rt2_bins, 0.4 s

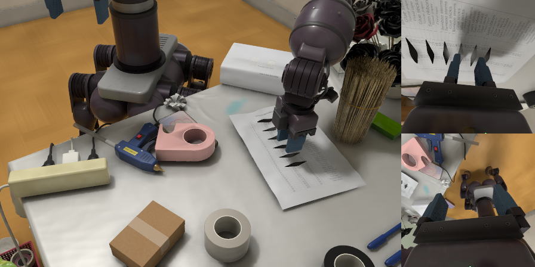R 522 87 299, 0 0 -100, 0 -100 0, 94. L 534 562 43, 0 0 -100, 85 53 0, 32. Camera 1212 504 658, -72 -16 -68, -22 97 0

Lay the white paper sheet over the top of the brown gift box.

0 128 128 128 128 128 128 0 127 128 106 128 128 128 169
